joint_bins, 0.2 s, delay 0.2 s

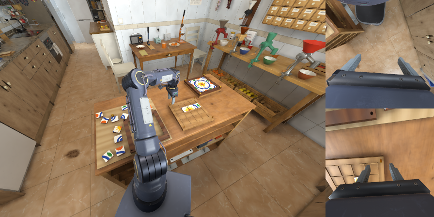R joints 54 37 -66 73 42 72 30, 46 -714 83, -1 0 -100, 56 -83 -1, 56. L joints -22 10 -1 83 -19 94 21, 406 183 323, 0 0 -100, 0 100 0, 110. Torso joints 513. Base. Head -79 47. Camera -13 -80 666, 13 -67 -73, -98 -20 0

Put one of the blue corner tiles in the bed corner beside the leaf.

103 131 125 128 123 125 151 129 128 128 128 128 128 128 128 255 128 128 128 128 128 128
